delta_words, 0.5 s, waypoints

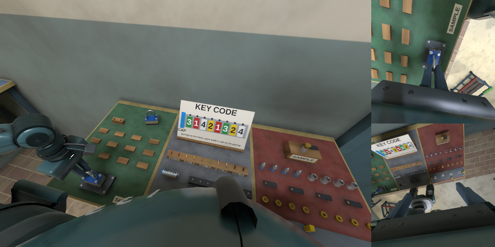R 312 39 159, 0 100 0, 97 0 -24, 110. L -327 457 204, 0 100 1, -25 1 -97, 9. Base. Head 14 48. Camera 1410, 0 74 67, 100 0 0

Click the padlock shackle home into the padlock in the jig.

L down 7 close 8 B500500500 E500500
